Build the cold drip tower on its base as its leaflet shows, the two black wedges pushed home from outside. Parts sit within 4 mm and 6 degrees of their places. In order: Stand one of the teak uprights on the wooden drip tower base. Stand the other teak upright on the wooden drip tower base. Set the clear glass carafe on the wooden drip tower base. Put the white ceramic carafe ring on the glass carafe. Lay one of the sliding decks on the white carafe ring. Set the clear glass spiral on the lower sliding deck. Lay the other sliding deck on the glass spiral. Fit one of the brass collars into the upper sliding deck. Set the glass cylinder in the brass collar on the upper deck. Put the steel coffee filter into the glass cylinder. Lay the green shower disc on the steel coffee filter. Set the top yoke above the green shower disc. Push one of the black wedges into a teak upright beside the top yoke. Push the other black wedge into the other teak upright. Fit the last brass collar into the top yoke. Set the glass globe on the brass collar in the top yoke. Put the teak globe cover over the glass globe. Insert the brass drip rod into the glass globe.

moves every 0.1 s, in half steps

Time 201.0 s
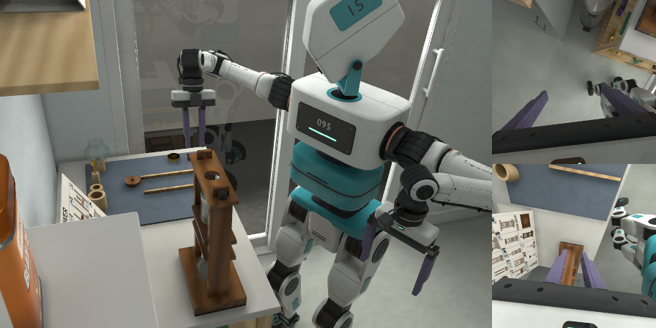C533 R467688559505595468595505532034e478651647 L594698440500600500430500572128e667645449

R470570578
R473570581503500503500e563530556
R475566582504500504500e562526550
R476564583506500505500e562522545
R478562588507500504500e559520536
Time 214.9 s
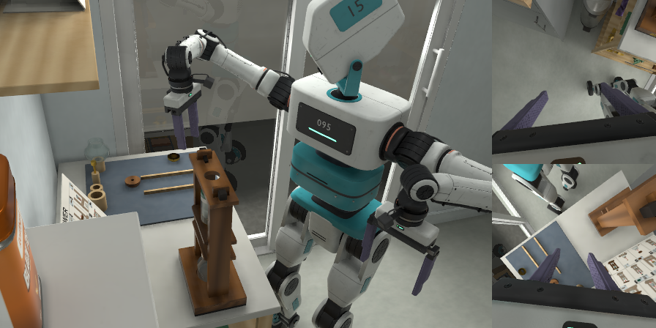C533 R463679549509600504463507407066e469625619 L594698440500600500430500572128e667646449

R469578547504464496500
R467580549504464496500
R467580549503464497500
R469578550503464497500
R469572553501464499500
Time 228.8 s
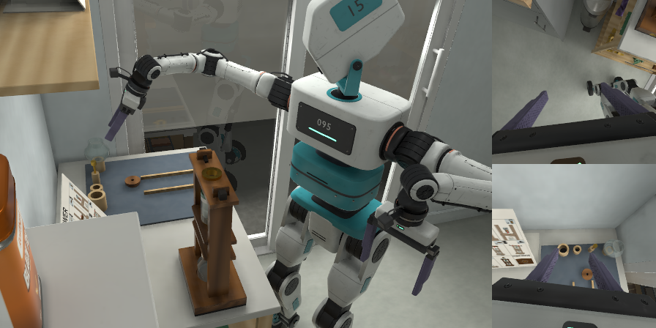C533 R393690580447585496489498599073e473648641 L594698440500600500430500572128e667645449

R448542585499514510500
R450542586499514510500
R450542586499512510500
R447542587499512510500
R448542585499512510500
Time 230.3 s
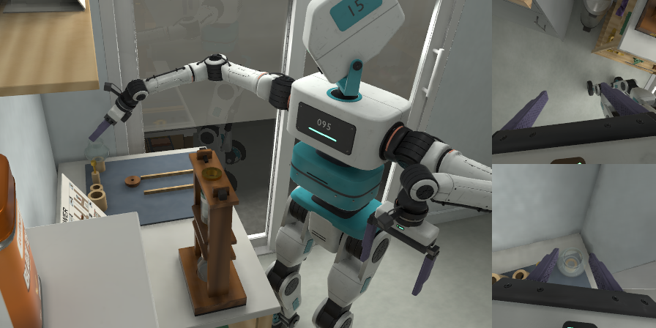C533 R366719626434574508512500599073e479655649 L594698440500600500430500572128e667645449

R493526499499502501500
R492532500
R492532500
R493530502
R493524499
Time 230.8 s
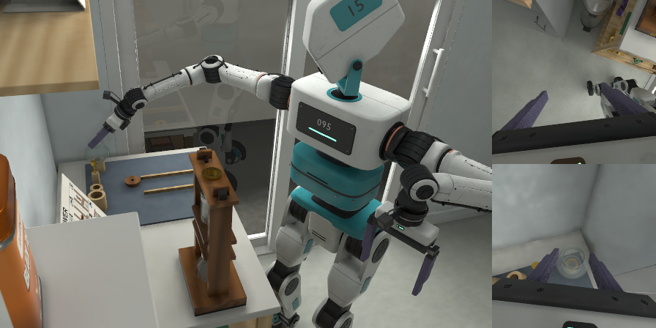C533 R364727626433574509513500599073e477656646 L594698440500600500430500572128e667645449

R494514500
R499504501
hold
hold
R500500500500500500492
hold
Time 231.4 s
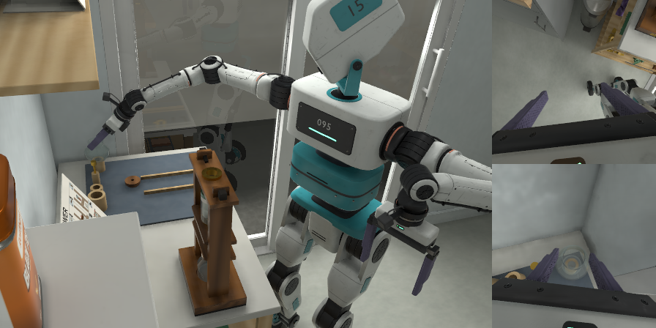C533 R364729627433574508513500599073e476656645 L594698440500600500430500572128e667645449

hold
R500500500500500500492
hold
R500500500500500500492
hold
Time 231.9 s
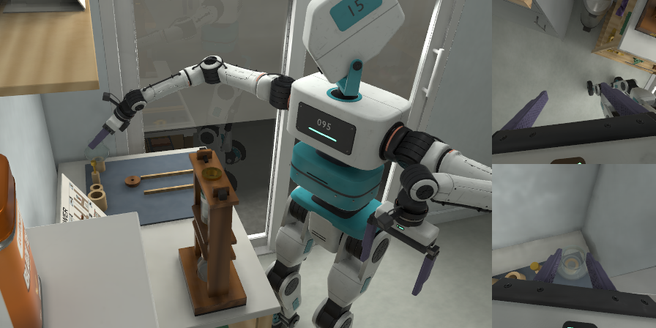C533 R364729627433574508513500599057e476656645 L594698440500600500430500572128e667645449

hold
R500496500
R501478499
R500454497
R500430497500498500500
R505418491
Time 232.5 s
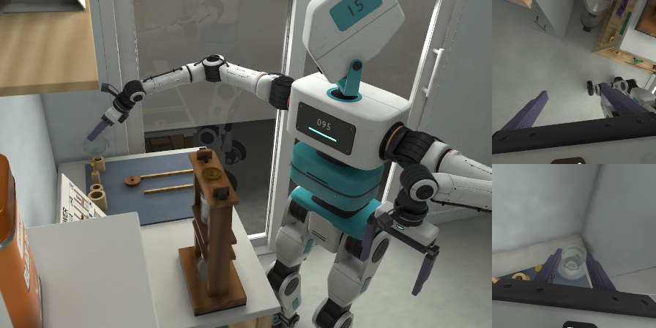C533 R364720626434574508513500599057e478655647 L594698440500600500430500572128e667645449

R518418473499494501500
R533424454499490501500
R546434436499486501500
R554442425497484500500
R554444422497484500500
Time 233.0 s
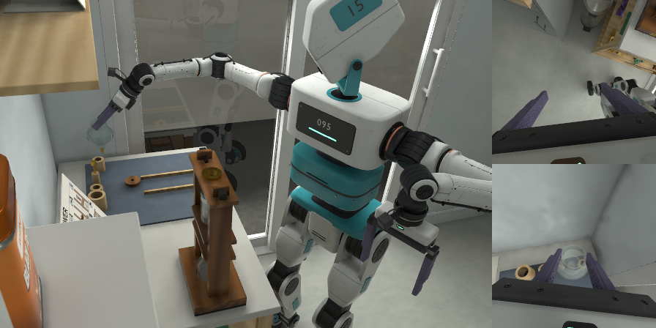C533 R375699611433574500501502600057e483655652 L594698440500600500430500572128e667645449

R555446420497484500500
R555446420499484499500
R556446419499482499500
R556446419497482500500
R558446420497482500500
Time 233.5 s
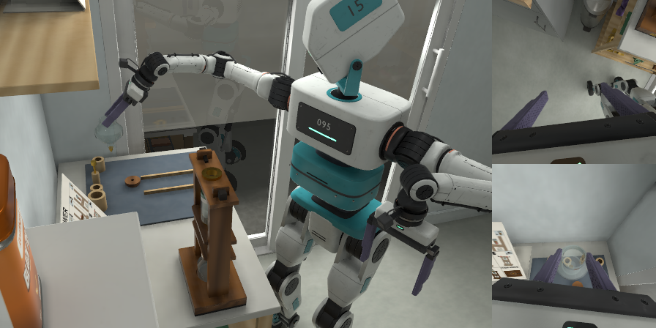C533 R390684589434574488486503599057e483654653 L594698440500600500430500572128e667645449

R558446420497482500500
R556446419496482499500
R556446419496482499500
R556446419497484500500
R558446420499484499500e478476470
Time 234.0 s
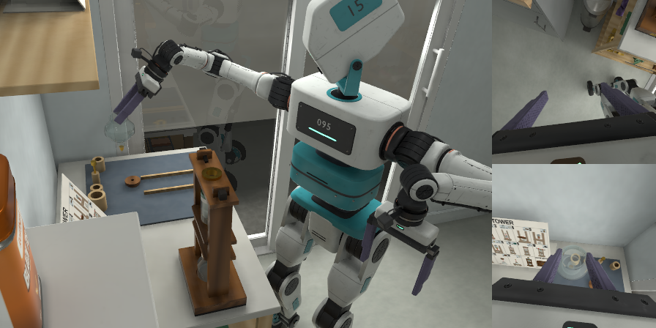C533 R406669568437574476470505595057e478651647 L594698440500600500430500572128e667645449

R556446422499482499500e478470467
R558446423497482500500e478470464
R558446423497484500500e478470462
R556444422497484500500e478466456
R556444422497482500500e480462453
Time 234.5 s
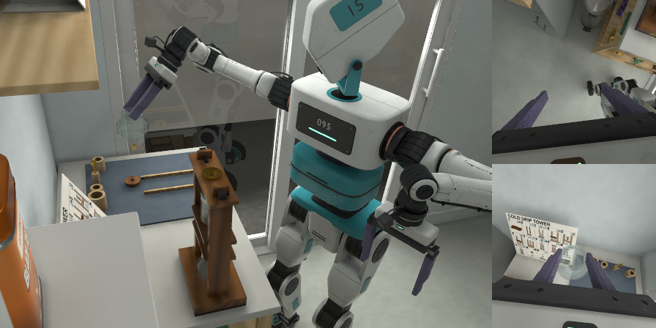C533 R420655548442574466456507590057e471642636 L594698440500600500430500572128e667645449

R558446423497482500500e483460450
R558446423497484500500e484462448
R558446423497484500500e488458444
R559446424499482501500e491460444
R562450424499482501500e495458442
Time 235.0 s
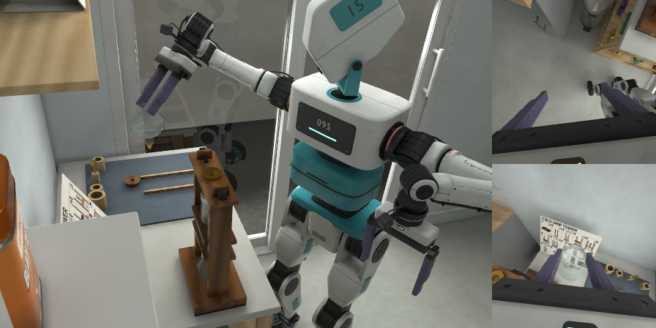C533 R438639525449573455441508580057e468631621 L594698440500600500430500572128e667645449

R565454424499484501500e499458441
R571460427499484501500e502460440
R577466429500484503500e507462442
R580474432503484503500e511462440
R583480434503484503500e513464437
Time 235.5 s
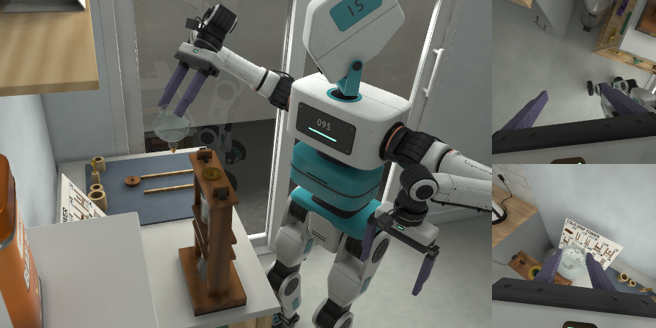C533 R459630505455573449429506571057e469619604 L594698440500600500430500572128e667645449

R587486436504484504500e516466440
R589492440504484504500e521468438
R586500446504486504500e521474441
R578506452504488504500e521478446
R558512466503492503500e516486461
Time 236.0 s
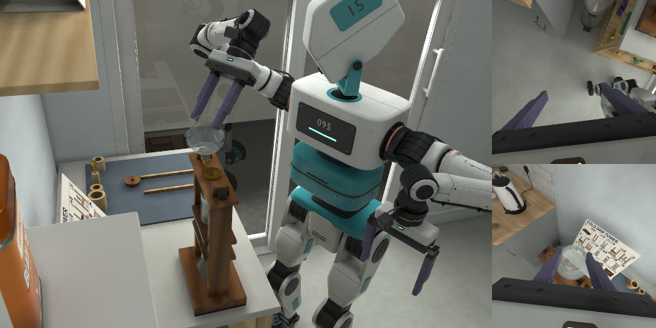C533 R481630490459574447421500561057e474611587 L594698440500600500430500572128e667645449

R538516478501496501500e510494477
R519510490500498500500
hold
hold
hold
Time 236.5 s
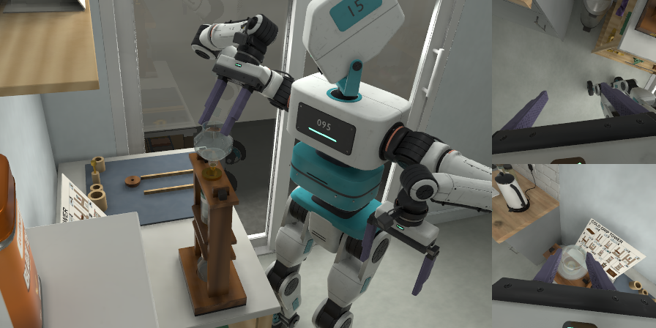C533 R485632488459574447420500560057e476610583 L594698440500600500430500572128e667646449

R497502500
R496506499
R497512500
R500516500
R500522500
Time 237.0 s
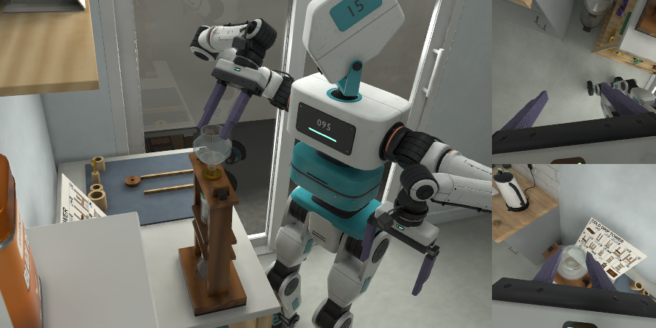C533 R484635488459574447420500560057e475611584 L594698440500600500430500572128e667646449

R500528500
R500532500
R500534500
R501532501
R501524501
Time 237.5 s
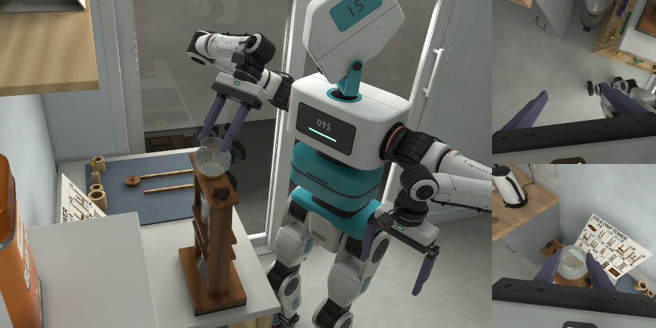C533 R484644488459574447420500560057e472615584 L594698440500600500430500572128e667646449

R501514501
hold
hold
hold
R500502500501498499515
hold
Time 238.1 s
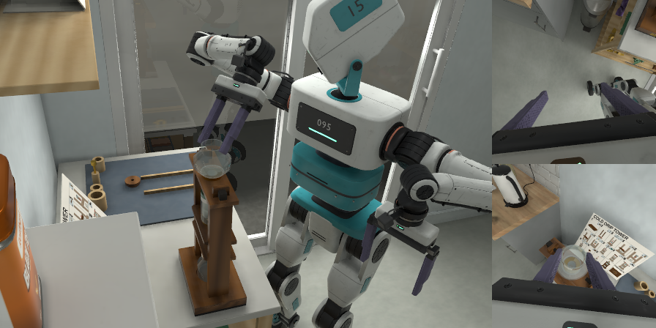C533 R485645488460574446420500560059e472616584 L594698440500600500430500572128e667646449

hold
hold
hold
hold
R500478506
R501458514
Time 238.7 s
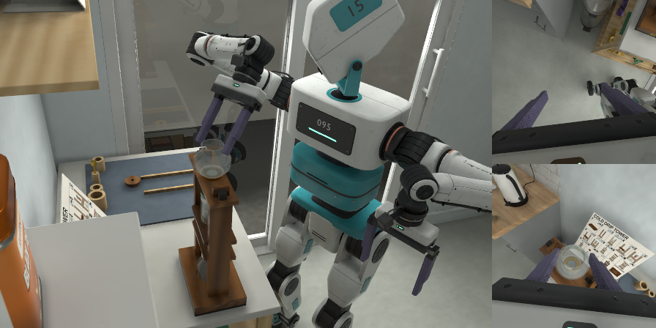C533 R485645488460575447420500560072e472615585 L594698440500600500430500572128e667646449

R490456532e506482527
R472468547500502500500
R450488562501504499500
R435510570503506497500
R429530573505508497500
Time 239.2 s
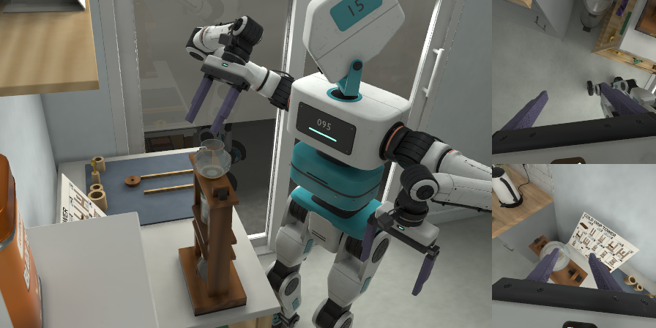C533 R475638502460575448421501562072e470617598 L594698440500600500430500572128e667645449

R430546572505512497500
R432554570504514496500e490542571
R433558572505514494500e496542571
R436558572505516494500e498544565
R439562571504518496500e501548562
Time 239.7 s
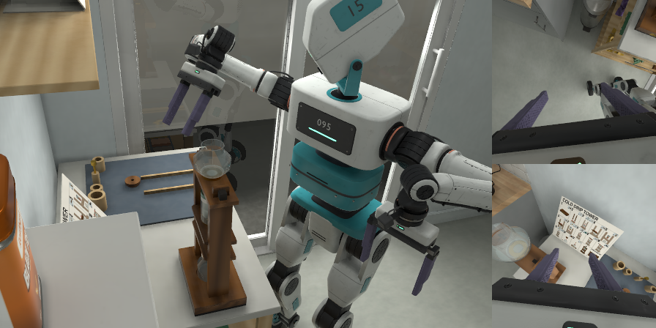C533 R456652522457579456430501571072e467630618 L594698440500600500430500572128e667646449

R443566573504518496500e506548562
R446568572504518496500e512544562
R447570571504520496500
R447572571504520496500
R450572571504520496500
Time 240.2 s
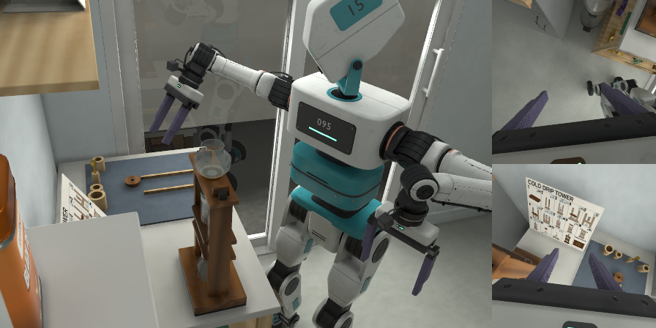C533 R441671542454582467444502583072e470643635 L594698440500600500430500572128e667645449

R453572571504520496500
R455574572503522494500
R456576570501522496500
R456576570503522497500
R456576570503522497500
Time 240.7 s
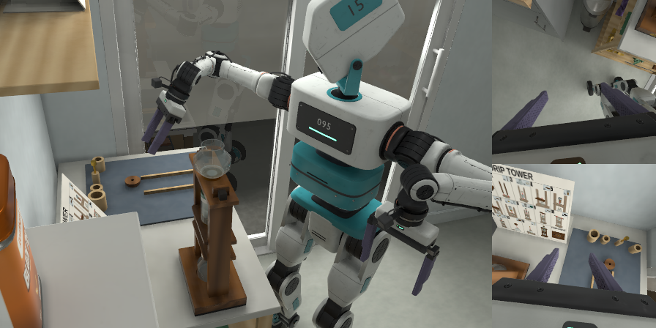C533 R430690560453585477459502591072e478652647 L594698440500600500430500572128e667645449

R456576570501522496500
R457576572503522494500
R459576570504522496500
R459576570503522497500
R459576570503522497500
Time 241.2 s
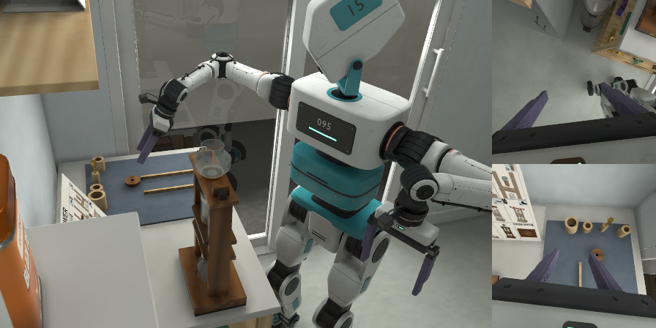C533 R416714581453588490482501598072e484655654 L594698440500600500430500572128e667645449

R459574570501522496500
R459576570501522496500
R459576570503522497500
R461576562503520497500
R469574553503516497500
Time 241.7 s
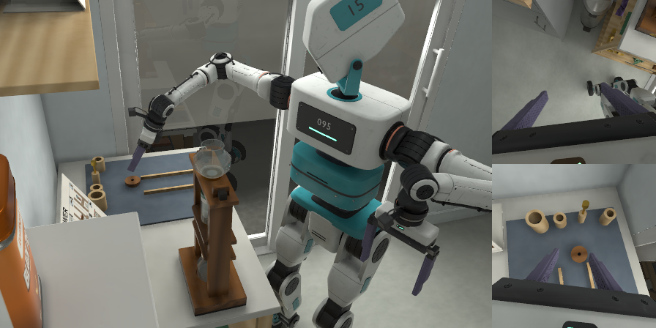C533 R405735600456590501502500600072e484655653 L594698440500600500430500572128e667645449

R482562532501510499500
R491546513
R497524503
R500508500
hold
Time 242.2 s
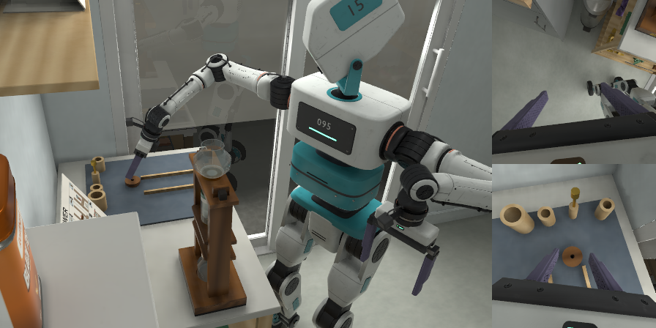C533 R402745605457590504507499600072e481656651 L594698440500600500430500572128e667645449

hold
R499512499499500501500
R497526497
R496536499
R496536499
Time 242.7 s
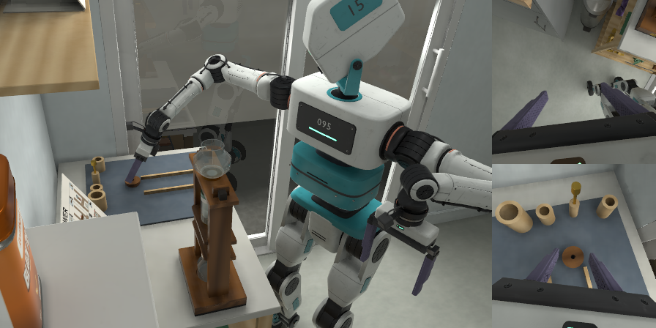C533 R402749605456590503507500600072e480656649 L594698440500600500430500572128e667645449

R496532499
R496526499
R497514500
R500504500
R500500500
hold
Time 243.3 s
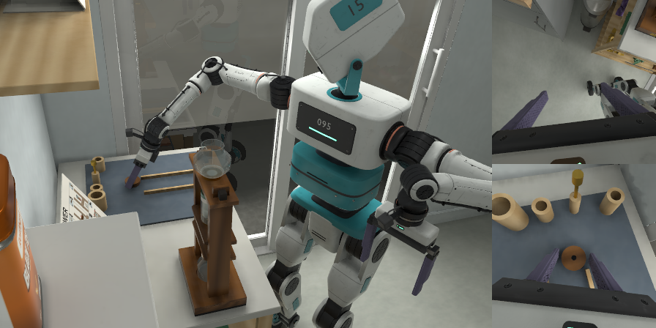C533 R401756605456590503507500600072e478658647 L594698440500600500430500572128e667645449

R500500500500502500460
R500500500500502500460
R500500500500500500460
hold
R500500500500500500460
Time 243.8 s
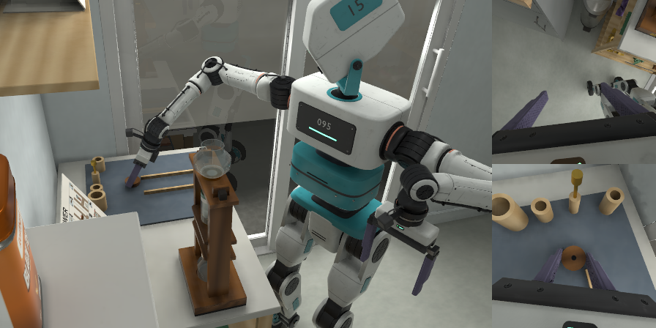C533 R401756605456590503507500600056e478658647 L594698440500600500430500572128e667645449

R500500500500500500490
R500496500500500500490
R500478500500500500490
R500456497
R506434490500496500500
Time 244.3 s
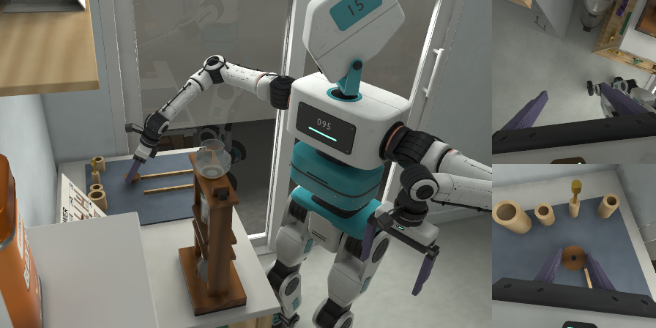C533 R401749604456590503507500600056e479657649 L594698440500600500430500572128e667645449

R514420478500492500500
R525418460500488500500
R532422443500484500500
R536424436501482499500
R538424437500480497500
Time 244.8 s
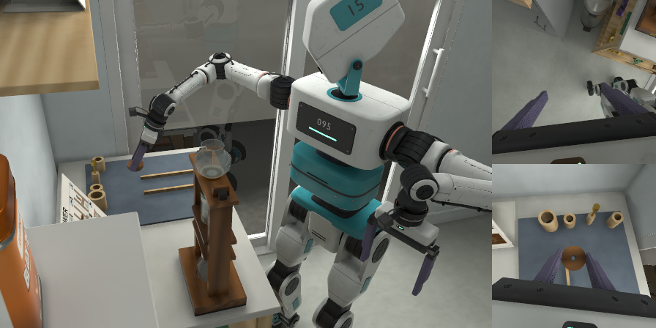C533 R409727591456590497493499600056e483655653 L594698440500600500430500572128e667645449

R537426434500480497500
R537426434501480499500
R539426433500480500500
R540426434500480500500
R539426435501478499500
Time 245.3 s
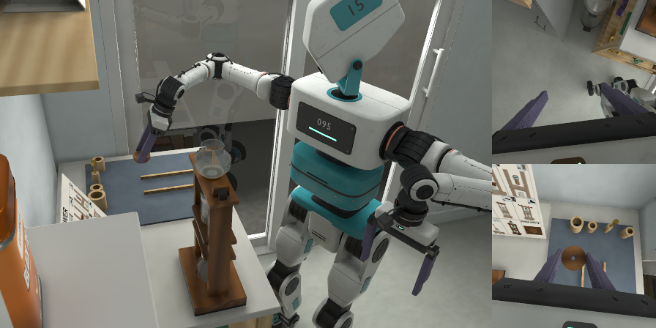C533 R420706573457590489473499596056e480654649 L594698440500600500430500572128e667645449

R537424434500478497500
R539424433499480499500
R540426434500480500500e474478460
R539426435500480500500e472472453
R537424434501480499500e472470451
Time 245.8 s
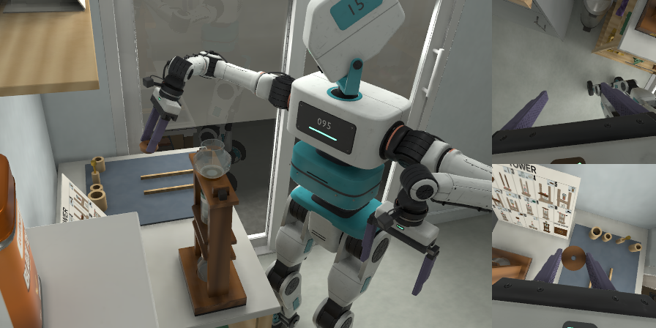C533 R431685555461590481455499589056e472649639 L594698440500600500430500572128e667645449

R539426435501478499500e474468448
R540426434500478500500
R539426435499480499500
R540426434499480499500
R543428434500480500500
